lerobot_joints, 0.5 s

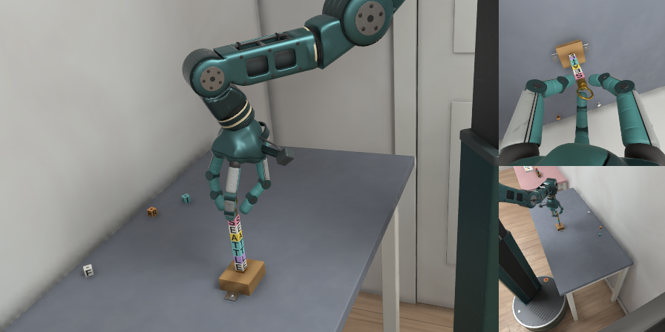R joints -101 42 46 -1 -113 -4, -15 498 159, -7 25 -97, -23 94 26, 27, tips 0 -22 152, 19 11 153, -19 11 153. Torso joints 839. Camera -872 530 644, 90 -7 -43, -14 -98 -12
{"j1.pos": -100.7, "j2.pos": 42.0, "j3.pos": 46.3, "j4.pos": -1.4, "j5.pos": -113.2, "j6.pos": -3.6, "grip.pos": 18, "thumb_x.pos": 0.0, "thumb_y.pos": -21.7, "thumb_z.pos": 152.5, "index_x.pos": 18.7, "index_y.pos": 10.8, "index_z.pos": 152.9, "middle_x.pos": -19.3, "middle_y.pos": 11.1, "middle_z.pos": 152.9, "t1.pos": 838.9}

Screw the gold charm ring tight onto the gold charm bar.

{"j1.pos": -101.8, "j2.pos": 40.9, "j3.pos": 48.5, "j4.pos": -23.2, "j5.pos": -99.5, "j6.pos": -67.4, "grip.pos": 18, "thumb_x.pos": 0.0, "thumb_y.pos": -21.4, "thumb_z.pos": 152.5, "index_x.pos": 18.7, "index_y.pos": 10.9, "index_z.pos": 152.9, "middle_x.pos": -19.3, "middle_y.pos": 11.3, "middle_z.pos": 152.9, "t1.pos": 838.9}
